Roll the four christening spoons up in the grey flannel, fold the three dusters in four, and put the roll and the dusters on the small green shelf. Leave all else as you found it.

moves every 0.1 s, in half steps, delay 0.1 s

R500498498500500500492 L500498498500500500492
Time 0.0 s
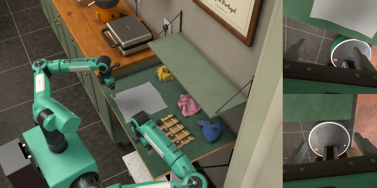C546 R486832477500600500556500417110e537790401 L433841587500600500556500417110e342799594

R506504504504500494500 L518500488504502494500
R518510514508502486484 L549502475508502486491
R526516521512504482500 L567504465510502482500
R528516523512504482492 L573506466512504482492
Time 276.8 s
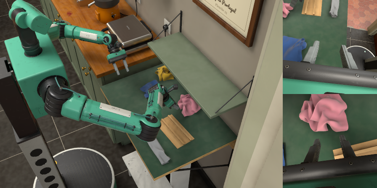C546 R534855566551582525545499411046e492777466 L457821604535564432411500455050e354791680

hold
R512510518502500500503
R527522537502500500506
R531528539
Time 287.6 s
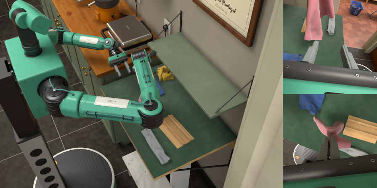C546 R493800563514596523586500449003e496745459 L460820599542539418411500455053e349801675

R468448483492478504500 L513494476484500492500
R470450485490478502500 L513494474484500492500
R474456487490480504500 L513494474484500492500
R478462490492482504500 L510496478484500492503
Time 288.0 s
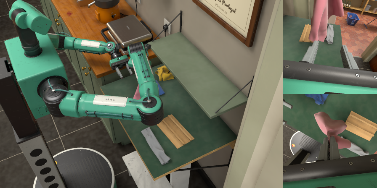C546 R487789560508598518593499464003e496739459 L463819594544526414411500455053e350808670

R484472492492482504500 L506496482484500494500
R488482494492482504500 L504496488486500494500
R494490496496488502500
L498500498498498498500
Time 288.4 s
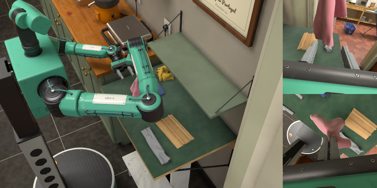C546 R484784559503599513597500476003e496736461 L465818591544514412411500455056e351814664

hold
L498498498500500500500
hold
hold
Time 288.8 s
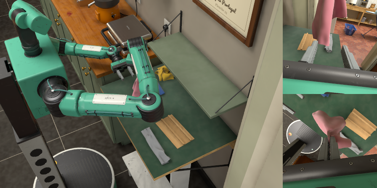C546 R484784559503599514597500477003e496736460 L465818591545514412411500455056e350815664

hold
hold
hold
hold
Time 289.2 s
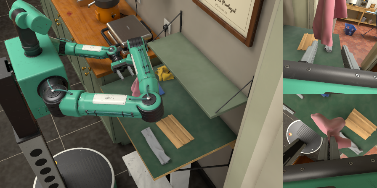C546 R484784559503599514597500477003e496736460 L465818591545514412411500455056e350815664

hold
hold
hold
hold
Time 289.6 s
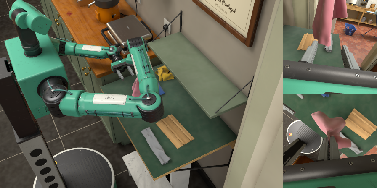C546 R484784559503599514597500477003e496736460 L465818591545514412411500455056e350815664

hold
hold
hold
hold
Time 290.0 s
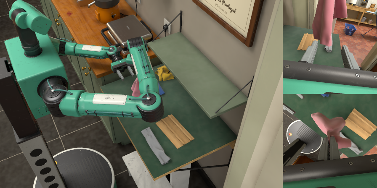C546 R484784559503599514597500477003e496736460 L465818591545514412411500455056e350815664

hold
hold
hold
hold
hold
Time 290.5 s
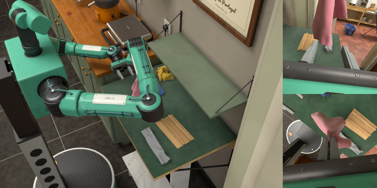C546 R484784559503599514597500477003e496736460 L465818591545514412411500455056e350815664

hold
R498488500500486500500 L496496498
R498480498500472500500 L494492498498500498500
R498476498500468500500e498486500 L494492498496500498500
R500476498500470500500e500490500 L494492496496500498500
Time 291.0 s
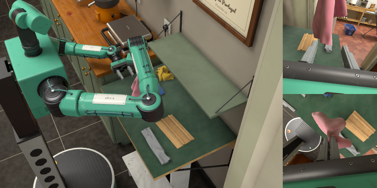C546 R484782559502599514599500487003e496736460 L465818591545513412411500455056e350815664

R500478498500470500500e500494504 L494492496
R500480498500468500500e500496504 L494492498498500498500
R500480498500468500500 L494494498
R498478500500470500500 L496492498496500498500
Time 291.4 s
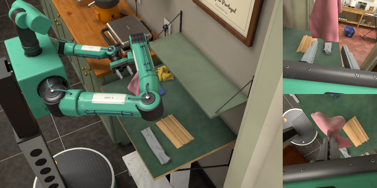C546 R485777559498599514599500511003e496734460 L464817590545511411411500454056e349815663

R498480498500470500500 L496492496
R498480498500468500500 L494492496
R498480498500468500500 L494492498498500498500
R500482498500470500500 L496494498496500498500
